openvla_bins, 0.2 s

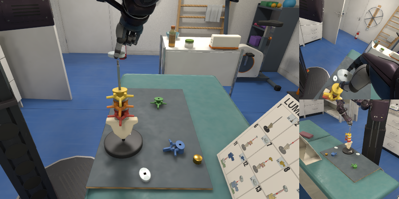R -88 -134 519, -35 81 48, -6 -53 85, 20, tips 14 14 104, 12 56 106, 6 38 53, -9 36 48, -18 35 43. Base. Camera 525, 2 -85 -53

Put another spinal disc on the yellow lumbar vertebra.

128 130 134 128 123 125 17 128 128 128 128 129 128 128 127 129 128 128 128 128 128 128 128 128 128
